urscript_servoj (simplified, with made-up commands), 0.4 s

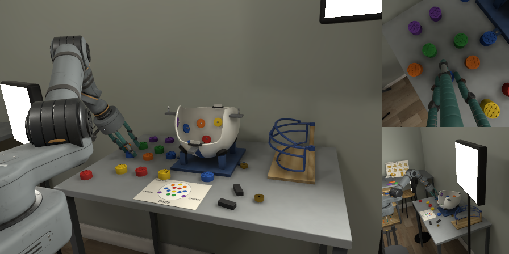R joints 8 -42 55 81 -56 40 50, 719 180 28, 47 -17 -87, 11 -96 25, 48. Torso joints 672. Base. Camera -196 -488 437, 88 38 -29, 38 -92 -7
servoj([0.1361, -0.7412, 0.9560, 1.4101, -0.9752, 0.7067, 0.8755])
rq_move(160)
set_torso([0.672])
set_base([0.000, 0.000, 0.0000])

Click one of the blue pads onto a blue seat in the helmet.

servoj([0.1395, -0.7443, 0.9168, 1.4306, -0.9592, 0.7179, 0.8561])
rq_move(172)
